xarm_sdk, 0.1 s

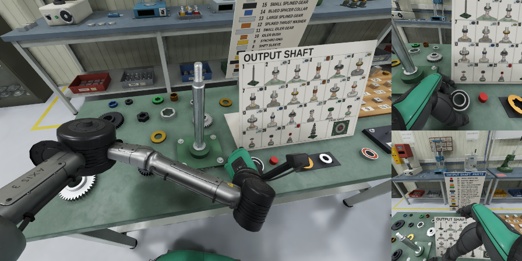R 502 -258 461, 0 61 -79, 100 0 0, 96, tips 15 -12 123, 21 106 124, 4 106 125, -13 107 122, -28 104 102. L 431 -129 18, 31 -53 -79, -86 -51 0, 48, tips 15 -4 125, 15 -90 126, 6 -44 74, -10 -40 66, -21 -39 60. Base. Camera 192 10 431, 66 9 -75, 11 -99 -3
right.set_servo_cartesian([501.6, -258.4, 461.0, 179.7, -37.9, 90.3])
right.set_gripper_position(850)
right.move_thumb(15.0, -12.0, 123.1)
right.move_index(21.1, 105.6, 124.2)
right.move_middle(4.0, 106.2, 125.3)
right.move_ring(-12.5, 106.7, 121.6)
right.move_little(-28.1, 104.4, 102.2)
left.set_servo_cartesian([431.1, -129.5, 17.7, 179.9, -37.8, -59.2])
left.set_gripper_position(425)
left.move_thumb(15.1, -3.7, 124.6)
left.move_index(15.2, -89.8, 125.9)
left.move_middle(6.1, -43.6, 74.3)
left.move_ring(-9.8, -40.0, 66.1)
left.move_little(-21.1, -39.1, 59.5)
base.move(0.0, 0.0, 0.0)

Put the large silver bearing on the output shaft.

right.set_servo_cartesian([501.7, -258.4, 461.0, 179.7, -37.9, 90.3])
right.move_thumb(14.9, -11.9, 123.1)
left.set_servo_cartesian([431.4, -129.5, 13.5, 179.9, -37.9, -59.3])
left.set_gripper_position(424)
left.move_thumb(15.1, -3.7, 124.5)
left.move_index(15.2, -90.0, 125.9)
left.move_middle(5.4, -43.6, 74.5)
left.move_ring(-9.9, -40.0, 65.4)
left.move_little(-20.8, -39.1, 59.5)
base.move(0.0, 0.1, 0.0)
